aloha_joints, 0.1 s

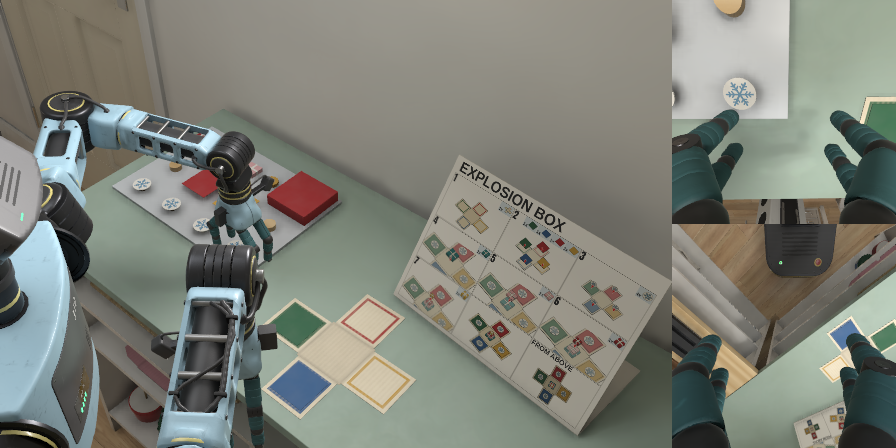R joints 127 40 -91 117 126 -98 -11, 333 -102 294, 0 0 -100, 0 100 0, 112, tips 19 -66 131, 19 66 131, -19 66 131, -19 -66 131. L joints 108 97 -112 125 -94 87 -21, 350 386 74, 1 -1 -100, 64 -77 1, 84, tips 19 50 131, 19 -50 131, -19 -50 131, -19 50 131. Torso joints 632. Base. Camera 366 -683 1121, 11 72 -68, 99 -15 0
[1.882, 1.686, -1.949, 2.187, -1.632, 1.522, -0.367, 0.75, 0.019, 0.050, 0.131, 0.019, -0.050, 0.131, -0.019, -0.050, 0.131, -0.019, 0.050, 0.131, 2.223, 0.704, -1.583, 2.039, 2.205, -1.704, -0.195, 1.00, 0.019, -0.066, 0.131, 0.019, 0.066, 0.131, -0.019, 0.066, 0.131, -0.019, -0.066, 0.131, 0.632, 0.000, 0.000, 0.000]

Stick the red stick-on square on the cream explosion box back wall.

[1.951, 1.831, -1.983, 2.088, -1.673, 1.578, -0.598, 0.75, 0.019, 0.050, 0.132, 0.019, -0.050, 0.131, -0.019, -0.050, 0.131, -0.019, 0.050, 0.131, 2.221, 0.704, -1.585, 2.042, 2.201, -1.701, -0.193, 1.00, 0.019, -0.066, 0.131, 0.019, 0.066, 0.131, -0.019, 0.066, 0.131, -0.019, -0.066, 0.131, 0.634, 0.000, 0.000, 0.000]
